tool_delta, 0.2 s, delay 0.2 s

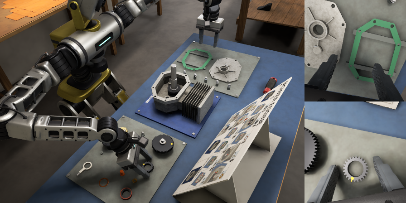R -72 733 464, 49 87 -6, -12 0 -99, 59. L 219 621 1045, -1 100 0, -85 -1 53, 60. Base. Camera 1577, -5 68 73, 100 7 0

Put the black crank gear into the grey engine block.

R503499495500500500466 L500500500
